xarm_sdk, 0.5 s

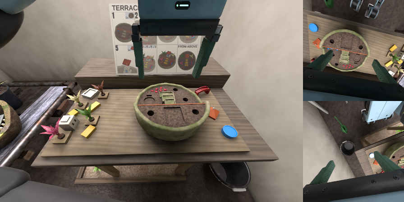R 276 -380 371, 0 0 -100, 0 100 0, 110. L 440 5 263, 0 0 -100, -17 99 0, 110. Base. Head 9 46. Camera 238 12 378, 68 11 -72, 16 -99 0
right.set_servo_cartesian([276.4, -380.4, 370.9, 179.9, 0.1, -180.0])
right.set_gripper_position(850)
left.set_servo_cartesian([440.2, 5.0, 263.4, -179.9, 0.2, -170.2])
left.set_gripper_position(850)
base.move(0.0, 0.0, 0.0)
head.move(8.9, 46.1)

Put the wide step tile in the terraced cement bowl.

right.set_servo_cartesian([276.3, -380.2, 371.0, 180.0, 0.0, -180.0])
left.set_servo_cartesian([463.8, 120.0, 232.8, -180.2, -0.1, -149.5])
left.set_gripper_position(541)
base.move(-0.2, 0.1, 0.0)
